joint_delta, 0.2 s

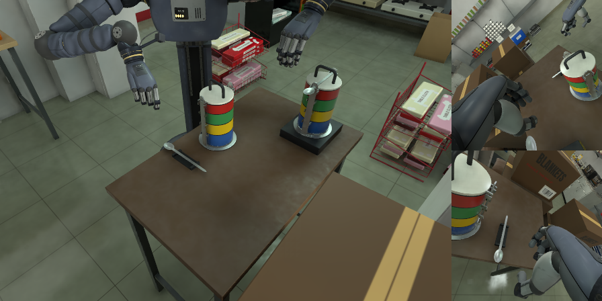R joints 56 49 -61 130 48 -80 45, 458 -121 176, 0 -1 -100, 89 45 0, 32, tips 16 15 110, 16 80 111, 6 44 74, -10 40 66, -21 39 60. L joints 112 81 -97 114 110 -61 -16, 469 296 324, 6 -7 -100, -67 74 -9, 26, tips 15 -26 124, 21 -68 126, 4 -67 125, -12 -68 122, -28 -70 109. Torso joints 695. Camera 1275 66 734, -72 4 -69, 6 100 0

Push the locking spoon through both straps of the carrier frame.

R454450465472378469598497t499503499i500496498m500500499r500500499l500500499 L500500500500500500500499t500500500i500500500m500501500r500500500l500500500
